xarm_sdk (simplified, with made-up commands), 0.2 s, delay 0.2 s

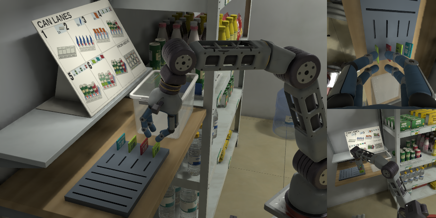R 817 -278 89, 13 -24 -96, 45 -85 27, 14, tips 18 -15 147, 18 15 146, -18 15 147, -18 -15 146. Base. Camera 1387 407 600, -59 -68 -44, -75 66 -1
arm.set_servo_cartesian([816.5, -277.6, 88.8, 164.2, -0.1, 28.1])
arm.set_gripper_position(92)
arm.move_thumb(18.5, -14.6, 146.9)
arm.move_index(18.4, 15.1, 146.5)
arm.move_middle(-18.4, 14.6, 146.7)
arm.move_ring(-18.4, -14.6, 146.3)
base.move(0.0, 0.0, 0.0)

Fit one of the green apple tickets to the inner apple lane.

arm.set_servo_cartesian([815.4, -277.8, 58.3, 164.2, -0.1, 28.1])
arm.move_index(18.4, 15.3, 146.5)
arm.move_middle(-18.4, 14.6, 146.5)
arm.move_ring(-18.4, -14.8, 146.3)
base.move(-0.1, 0.1, 0.0)
